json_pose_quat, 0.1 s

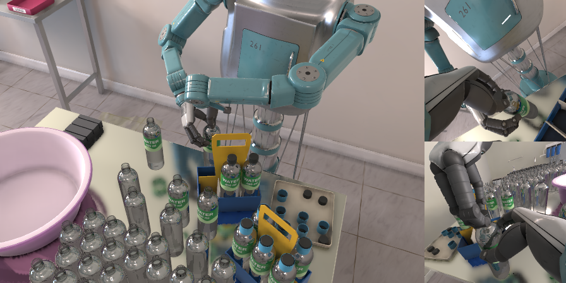R 366 -65 151, -10 82 -57, 99 12 0, 56, tips 17 10 124, 21 82 125, 5 81 125. L 365 -63 219, 0 -1 -100, 95 30 0, 24, tips 25 -27 124, 21 -68 126, 4 -64 124. Base. Camera 1123 385 1003, -61 -36 -71, -52 85 2
{"right": {"position": [0.366, -0.065, 0.151], "rotation": [0.347, -0.588, -0.663, -0.308], "gripper": 0.056, "thumb": [0.017, 0.010, 0.124], "index": [0.021, 0.082, 0.125], "middle": [0.005, 0.081, 0.125]}, "left": {"position": [0.365, -0.063, 0.219], "rotation": [0.003, 0.593, 0.805, -0.003], "gripper": 0.024, "thumb": [0.025, -0.027, 0.124], "index": [0.021, -0.068, 0.126], "middle": [0.004, -0.064, 0.124]}, "base": [0.000, 0.000, 0.000]}

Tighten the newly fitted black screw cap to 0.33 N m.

{"right": {"position": [0.365, -0.065, 0.150], "rotation": [0.348, -0.587, -0.663, -0.307], "gripper": 0.061, "thumb": [0.017, 0.007, 0.124], "index": [0.021, 0.086, 0.125], "middle": [0.005, 0.085, 0.125]}, "left": {"position": [0.365, -0.061, 0.220], "rotation": [0.004, 0.502, 0.865, -0.003], "gripper": 0.042, "thumb": [0.017, -0.017, 0.124], "index": [0.021, -0.074, 0.125], "middle": [0.005, -0.074, 0.124]}}
